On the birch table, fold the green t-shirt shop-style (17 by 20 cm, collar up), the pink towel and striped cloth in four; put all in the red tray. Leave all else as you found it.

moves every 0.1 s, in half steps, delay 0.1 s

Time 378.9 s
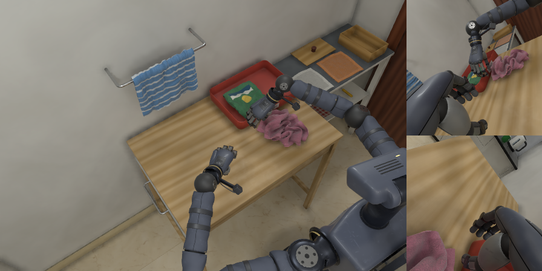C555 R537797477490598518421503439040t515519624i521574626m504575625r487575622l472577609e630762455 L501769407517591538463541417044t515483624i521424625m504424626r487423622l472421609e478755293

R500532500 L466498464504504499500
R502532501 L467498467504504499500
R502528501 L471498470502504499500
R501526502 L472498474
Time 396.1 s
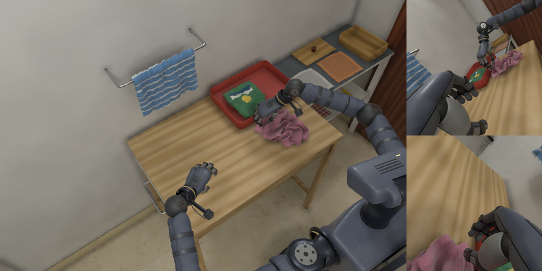C555 R547793474496600509401498484026t515527624i521567625m504567625r487567622l472570609e647763458 L486768392522588541459547422044t515483624i521424625m504424626r487423622l472421609e483755281

R537500485492536498500t500497500l500503500
R537500485492538500500t500495500i500505500m500505500r500505500l500504500
R537500487492536500500i500504500r500504500l500504500
R534500488492532498500t500495500i500504500m500504500r500504500l500504500
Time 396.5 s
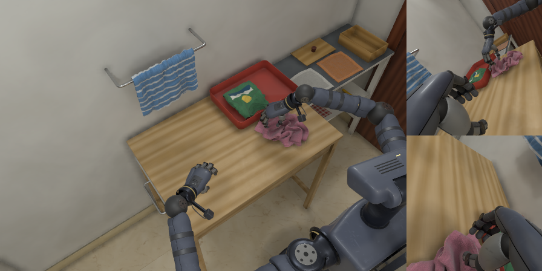C555 R554793471498600505400498507035t515522624i521572625m504572625r487572622l472574609e657762459 L486768392522588541459547422044t515483624i521424625m504424626r487423622l472421609e483755281

R530500487494530498500t500496500i500503500m500504500r500504500l500504500
R525500490496524499500e525492498
R519500492496518499500e519490499
R511502497496512499500
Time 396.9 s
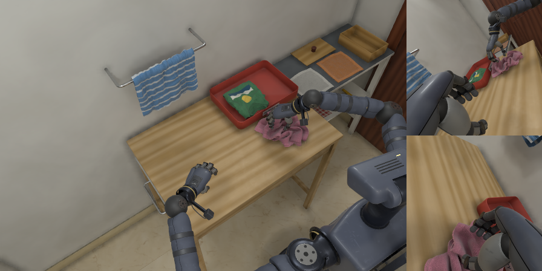C555 R560793469499600501404499527043t515518624i521576625m504576625r487577622l472579609e663761458 L486768392522588541459547422044t515483624i521424625m504424626r487423622l472421609e483755281

R505506497
R502512501
R502518501
R502526501
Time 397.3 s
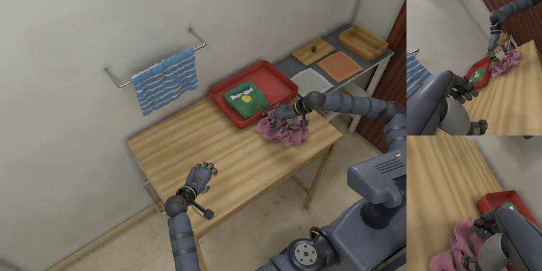C555 R561795468500600500405500531044t515518624i521576625m504577625r487577622l472579609e663762458 L486768392522588541459547422044t515483624i521424625m504424626r487423622l472421609e483755281

R500532500
R500540500
R500544500
R500546500
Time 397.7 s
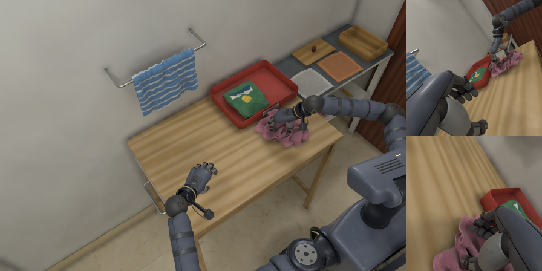C555 R562803469500600500405500530044t515518624i521576625m504577625r487577622l472579609e664766458 L486768392522588541459547422044t515483624i521424625m504424626r487423622l472421609e483755281

R501544498t500502500i500498500m500497500r500498500l500498500
R500530500t501509499i500496500m500498500r500494500l500494500
R500514500t502519496i499491498m500496499
Rt502527493i499487497m500494498r500495500l500495500
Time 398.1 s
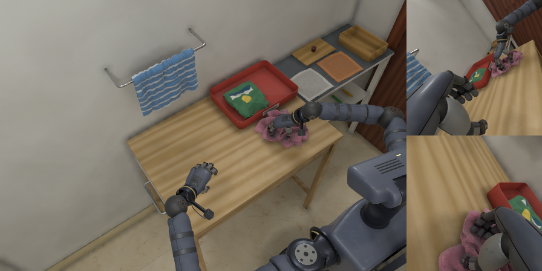C555 R561809468500600500405500530032t515526623i521572625m504574625r487572622l472574609e664769457 L486768392522588541459547422044t515483624i521424625m504424626r487423622l472421609e483755281

Rt501516496i500491498m500495499r500496500l500497500
R500502500i500494500m500496500r501495500l500496500
Rt500501500i500496500r501495500l500496500
Rt500503500m500497500r500495499l501496500
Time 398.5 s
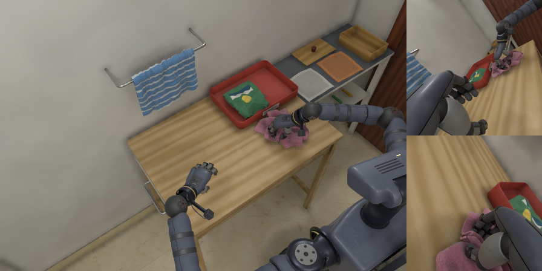C555 R561810468500600500405500530015t516537621i521565624m504569624r488568622l472570609e664769457 L486768392522588541459547422044t515483624i521424625m504424626r487423622l472421609e483755281

Rt501510497i500492498m500495499l501497500
Rt501514495i500490497m500494499r500496499l500497500
Rt503525488i500483495m501491498
Rt503527486i499482494m501491497r500496500l500498500
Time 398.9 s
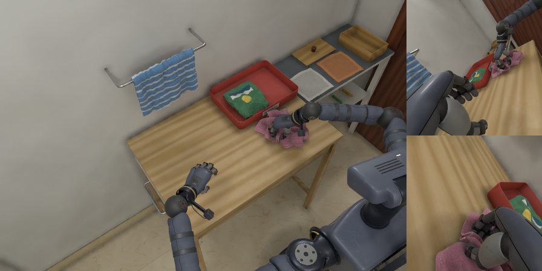C555 R561810468500600500405500530010t516540621i521563624m504565624r487565621l472566609e664769457 L486768392522588541459547422044t515483624i521424625m504424626r487423622l472421609e483755281

Rt504529485i499481493m501490497r500496500l500498500
Rt504529484i499480492m500490497r500496500l500497500
Rt504530484i499479492m500490497r500496500l500497500
Rt504530483i499478492m500489496r500496500l500497500
Rt504531483m500489496r501496499
Rt504531482i499477491m500488496r501496499l500498500
